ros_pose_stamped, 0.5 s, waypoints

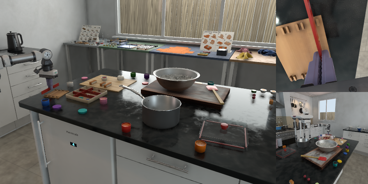R 746 232 43, 0 0 -100, -24 97 0, 3. Base. Camera -189 -990 557, 80 48 -36, 51 -86 0
pose: {position: {x: 0.7456, y: 0.2324, z: 0.0429}, orientation: {x: -0.121, y: 0.993, z: -0.001, w: 0.001}}
gripper: {position: 0.0029}
base: {forward: 0.0000, left: 0.0000, turn_left: 0.000}

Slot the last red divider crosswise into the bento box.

pose: {position: {x: 0.7702, y: 0.1615, z: 0.0850}, orientation: {x: -0.085, y: 0.996, z: -0.001, w: 0.003}}
gripper: {position: 0.0000}
